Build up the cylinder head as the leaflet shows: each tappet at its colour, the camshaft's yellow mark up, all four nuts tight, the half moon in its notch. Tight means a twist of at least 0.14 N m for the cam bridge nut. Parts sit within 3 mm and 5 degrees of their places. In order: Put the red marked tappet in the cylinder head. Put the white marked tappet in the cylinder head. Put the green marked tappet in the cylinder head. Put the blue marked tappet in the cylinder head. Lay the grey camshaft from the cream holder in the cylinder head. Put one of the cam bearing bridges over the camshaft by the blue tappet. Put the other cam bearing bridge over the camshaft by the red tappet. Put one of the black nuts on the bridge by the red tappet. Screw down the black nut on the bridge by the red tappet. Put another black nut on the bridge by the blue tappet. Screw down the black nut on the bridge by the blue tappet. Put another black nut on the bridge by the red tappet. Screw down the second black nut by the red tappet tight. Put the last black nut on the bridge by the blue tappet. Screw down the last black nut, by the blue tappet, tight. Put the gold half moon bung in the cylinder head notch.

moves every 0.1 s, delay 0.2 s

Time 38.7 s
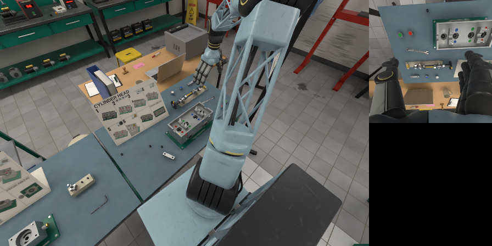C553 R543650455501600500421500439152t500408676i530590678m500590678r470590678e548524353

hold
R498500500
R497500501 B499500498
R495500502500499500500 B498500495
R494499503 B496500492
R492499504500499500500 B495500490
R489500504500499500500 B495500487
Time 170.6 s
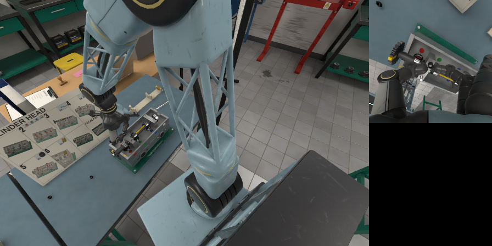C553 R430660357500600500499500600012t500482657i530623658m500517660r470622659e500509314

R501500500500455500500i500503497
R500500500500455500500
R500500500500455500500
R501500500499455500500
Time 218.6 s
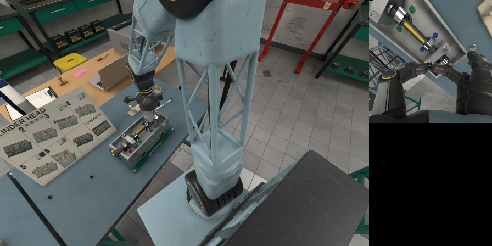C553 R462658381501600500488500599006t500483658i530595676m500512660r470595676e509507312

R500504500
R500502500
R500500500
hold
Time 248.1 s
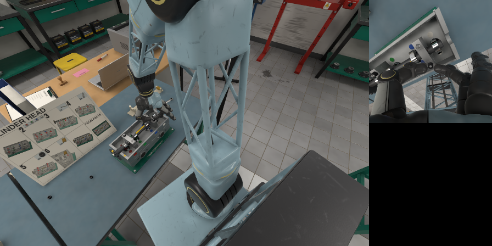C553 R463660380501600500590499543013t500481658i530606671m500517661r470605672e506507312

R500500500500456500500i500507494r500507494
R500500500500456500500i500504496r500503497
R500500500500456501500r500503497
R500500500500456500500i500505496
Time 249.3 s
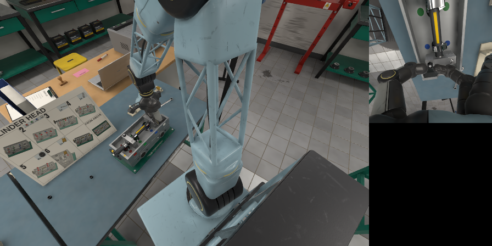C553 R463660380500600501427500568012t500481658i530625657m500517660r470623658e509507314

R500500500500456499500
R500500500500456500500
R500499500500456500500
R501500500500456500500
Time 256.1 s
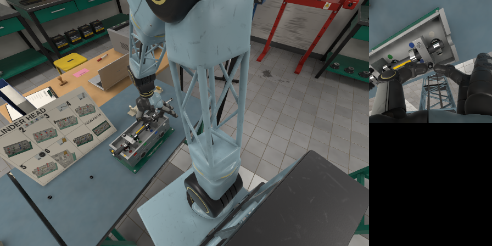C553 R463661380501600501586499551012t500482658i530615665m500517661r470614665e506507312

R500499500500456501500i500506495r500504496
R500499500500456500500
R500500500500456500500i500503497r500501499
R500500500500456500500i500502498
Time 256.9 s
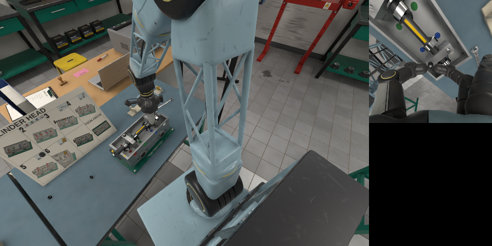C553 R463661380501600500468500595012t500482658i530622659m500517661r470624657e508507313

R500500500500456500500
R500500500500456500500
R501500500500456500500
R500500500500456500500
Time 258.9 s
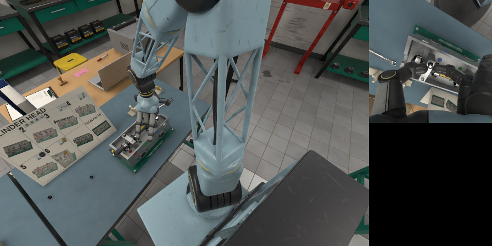C553 R463661380501600500477500403012t500482658i530622659m500517661r470624657e514507317

R500499500500502500500
R500499501500505500500t500504500i500503497m500499500
R500500501500519500500t500500499m500497498
R500500500500535500500t500502498i500501499m500493496r500495504
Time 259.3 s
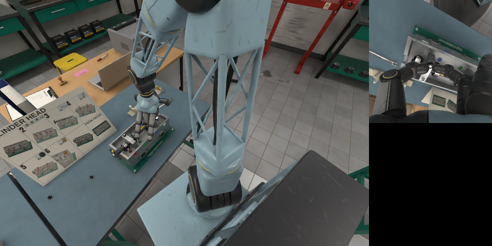C553 R463660380501600500473500404006t500485658i530621660m500514661r470624657e514507317

R499500500501543500500t500504497i500497503m500489494r500493506
R500500500500544500500i500493505r500492506
R500500501500544500500t500505497i500492506m500489494r500492506
R500500501500544500500i500492506r500492506
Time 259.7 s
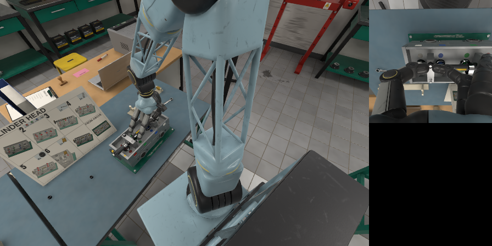C553 R463660380501600500426501432006t500485658i530616664m500514660r470618662e513507316

R500500500500544500500i500492505r500492505
R500500501500544500500i500495504r500492505
R500500501500544500500r500492505
R500500501500544500500i500496502r500492505
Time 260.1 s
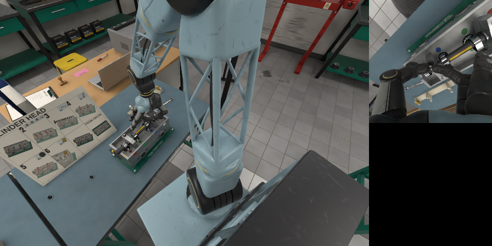C553 R463661380501600500402501482006t500485658i530607670m500514660r470609669e511507316

R500500501500544500500i500498501r500492505
R500500500501544500500
R500500500501544500500i500497501r500496502
R500500500500543500500
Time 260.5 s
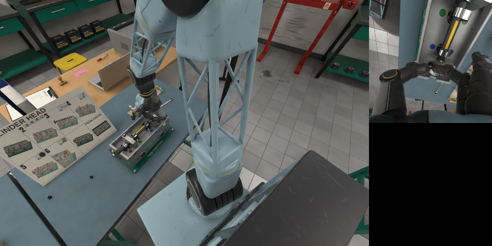C553 R463661380501600500411501545006t500485658i530604672m500513660r470600674e510507315

R500500501500543501500i500496502
R500500500500544501500i500495502r500499500
R500500500500544500500
R500500500500544500500i500496502r500498500
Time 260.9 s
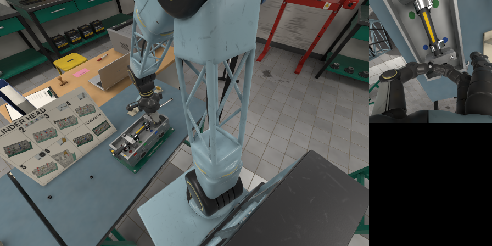C553 R463661380500600500462500593006t500484658i530600674m500513660r470597676e509507314

R500500500500544500500
R500500500500544500500
R500500500500544500500
R500500500500544500500
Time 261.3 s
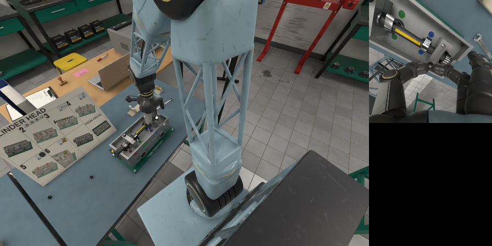C553 R463661380501600500525500597006t500484658i530596676m500513660r470594676e507507313

R500500500500544500500
R500500500500544500500
R500500500500544500500
R499500500500543500500
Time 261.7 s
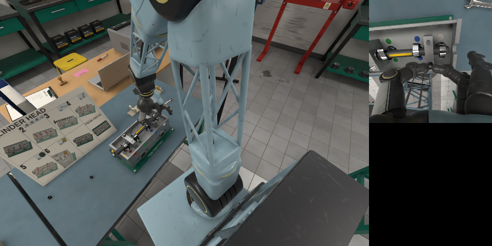C553 R463661380500600500578500562006t500484658i530596676m500513660r470594676e506507312

R499500500500543500500
R499500500500544500500
R499500500500544499500
R499500501500544499500
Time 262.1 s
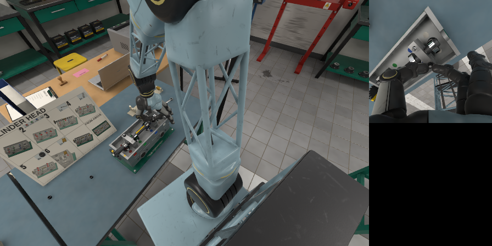C553 R463661380500600500600500503006t500484658i530596676m500513660r470594676e505507311

R499500501500544500500
R500500501500544500500
R500500501500534500500
R499500501500517500500
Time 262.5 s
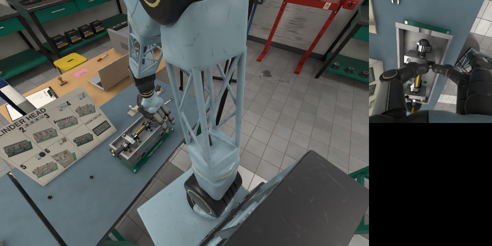C553 R463661380501600500582500443006t500485658i530596676m500513660r470594676e504507311

hold
hold
R500500500500500500500
hold
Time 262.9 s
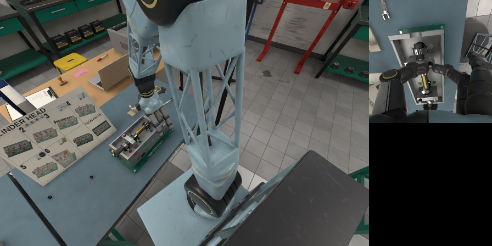C553 R463661380501600500572500431006t500485658i530596676m500513660r470594676e503507310

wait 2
R500500501500500500500t500505497i500499500m500491495
R500500501500498500500t500502499m500496498
R500500501500483500500t500499500i500501500m500500501
R500500501500466500500i500501500m500501500
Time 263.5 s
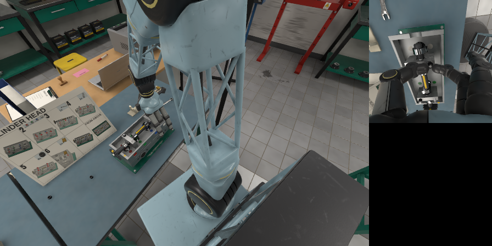C553 R463661380501600500572500430006t500485658i530595676m500513660r470594676e503507310

R500500501500457500500t500498500
R499500500500455500500t500498500m500501499
R500500500500455500500t500497500i500502499m500503500r500502499
R500500500500455500500
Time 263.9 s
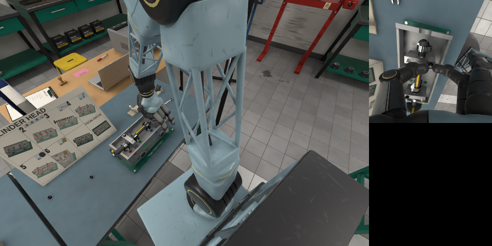C553 R463661380501600500596499472008t500483658i530596676m500515661r470594676e504507311

R500500500500456500500i500508496m500502500r500508496
R500500500500456500500i500516491m500500499r500515492
R500500500500456500500i500516490r500521487
R501500500500456500500i500514490r500518488
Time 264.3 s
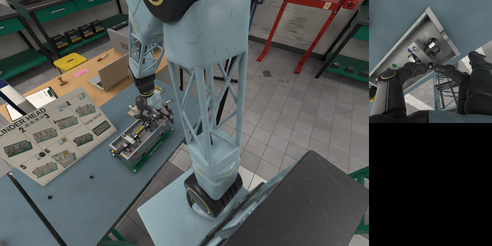C553 R463661380501600500596499528013t500481658i530599675m500517661r470597674e505507312

R500500499500456500500i500511491r500513490
R500500500500456500500i500510492r500507495
R500500500500456500500r500504497
R500500500499456500500i500504497r500503498
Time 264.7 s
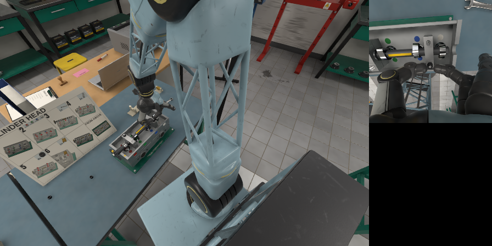C553 R463661380501600501560499580012t500481658i530618663m500517660r470619661e506507312

R501499500499456500500
R500499500500456500500
R500500500500456500500
R500500500500456500500
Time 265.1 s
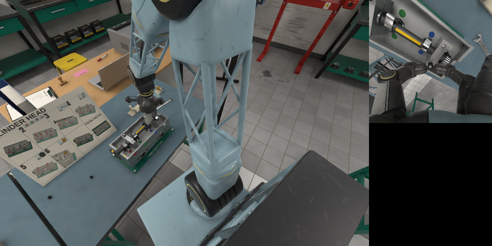C553 R463661380501600500500500600012t500481658i530625657m500517660r470625657e507507313

R500500500500455500500
R501500500500456500500
R500500500500456500500
R500500500500456500500
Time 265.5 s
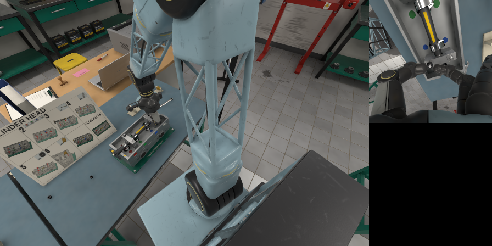C553 R463661380501600500439500580012t500481658i530625657m500517660r470625657e509507314

R500500500500456500500
R501500500500456500500
R501500500499456500500
R500500500499456500500
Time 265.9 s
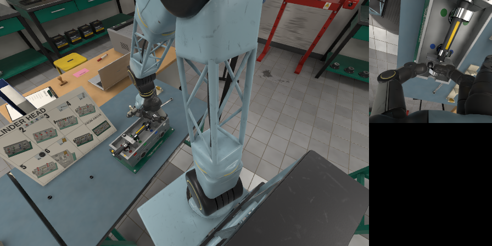C553 R463661380501600501402500519012t500481658i530625657m500517660r470625657e510507315

R500500500500456500500
R500500500501456500500
R500500500500456500500
R500500500500456500500
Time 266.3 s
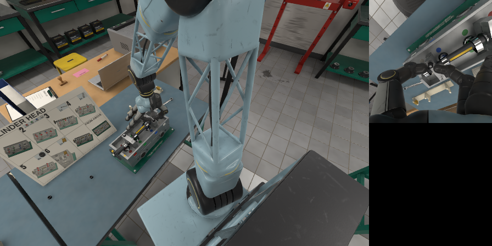C553 R463661380500600500407500464012t500481658i530625657m500517660r470625657e511507316

R500500501500456500500e506501505
R500500500500456500500
R500500500500465500500
R500500500500482500500
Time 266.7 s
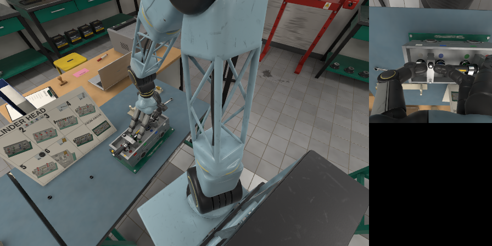C553 R463661380500600500454500411012t500481658i530625657m500517660r470625657e514507317

hold
hold
hold
R500500500500501500500t500504500m500497500
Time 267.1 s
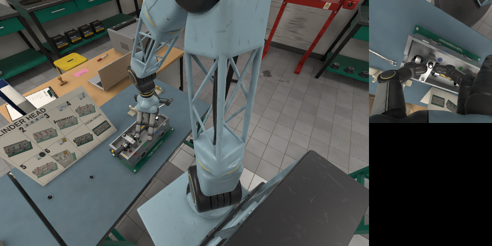C553 R463661380500600500477500403012t500481658i530625657m500517660r470625657e514508317

R500500499500502500500t500505500m500495500
R500500499500502500500t500505500
R500500499500505500500t500504500m500501500
R500500500500520500500t500501499m500496498
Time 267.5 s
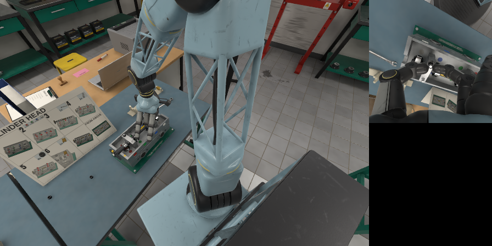C553 R463661380500600500475500403007t500484658i530625657m500514660r470625657e514508317

R500501500500535500500t500507495i500497503m500487492r500496503
R500500500500543500500t500512492i500493506m500478487r500493506
R500500500500544500500t500514491i500491508m500476485r500493506
R500500500500544500500i500492506m500476485r500492506
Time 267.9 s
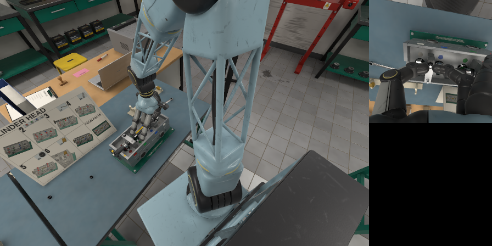C553 R463661380500600500444500417006t500485658i530623658m500514660r470622659e513507317

R501500500500543500500t500515490i500492506r500492506
R501500500500543500500i500494505r500492506
R501500500500543500500r500492505
R501500500500543500500i500499500m500476484r500492505
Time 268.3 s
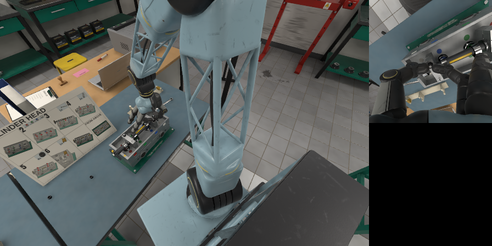C553 R463661380501600500403501474005t500485659i530609670m500513660r470612667e511507316

R501500500500543500500i500498501r500494504
R501500500500543500500i500495503r500493504
R501500500500543500500i500494503r500496502
R501500500500543500500
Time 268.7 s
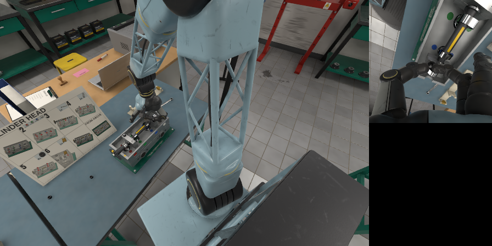C553 R463661380501600500404501529005t500485659i530607670m500513660r470604672e510507315

R501500500500543500500i500496502r500498501
R501500500500543500500i500495502r500497501
R501500500500543500500
R501500500501543500500i500496502r500497501
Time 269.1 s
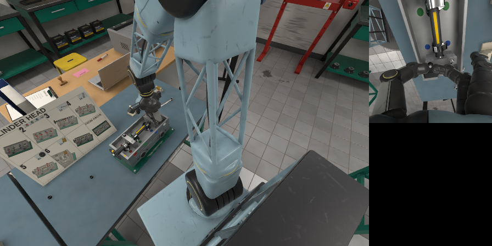C553 R463661380501600500446501584005t500485659i530600674m500513660r470599675e509507314

R501501500501543500500i500497501r500497501
R501501500500543500500
R501500500500542500500
R501500499500543500500
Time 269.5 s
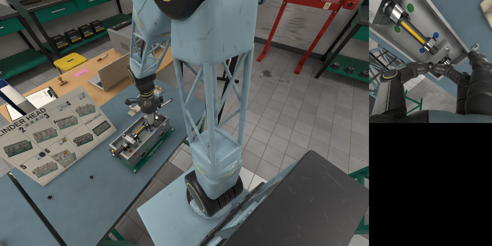C553 R463661380501600500505500600005t500485659i530595676m500513660r470595676e508507314

R500501499500543500500
R500501499500543500500
R500501499500543500500
R500501499500543500500
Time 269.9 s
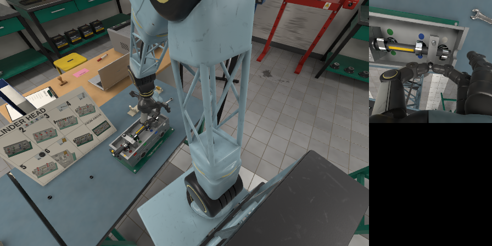C553 R463661380501600500557500582005t500485659i530594676m500513660r470595676e507507313

R500501499500543500500
R500501499500543500500
R500501499500543500500
R500501500500543500500
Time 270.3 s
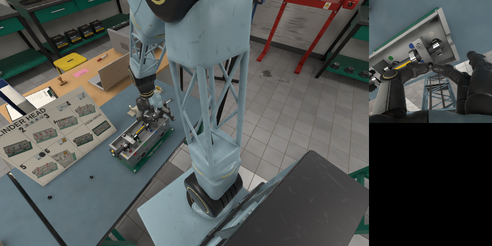C553 R463661380500600500597500526005t500485659i530595676m500513660r470595676e505507312

R500501500500539500500
R500501500500524500500
hold
hold
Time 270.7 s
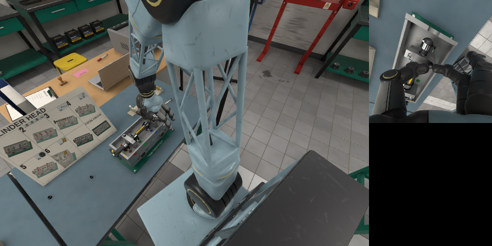C553 R463661380500600501597500477005t500485659i530595676m500513660r470595676e505507311

Rt500514490m500477485
Rt500507496m500488494
Rt500499500m500499500
Rm500501500
Rt500499500
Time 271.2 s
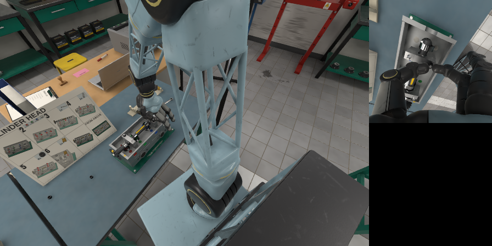C553 R463661380500600501597500474005t500485659i530595676m500513660r470595676e504507311

Rt500498500m500502500
Rm500502500
Rt500494500i500504498m500505500r500504498
Rt500494500i500515492m500506500r500515492
Ri500517491r500520488
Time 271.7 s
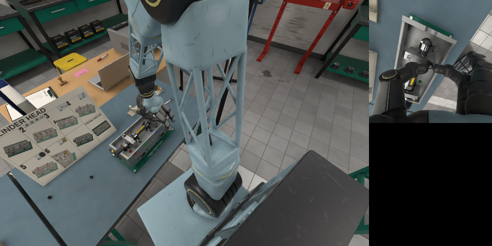C553 R463661380500600501597500474010t500483659i530595676m500515660r470595676e504507311

Ri500520487r500519488
Ri500516489r500515489
Ri500511491
R496494497i500506495r500506495
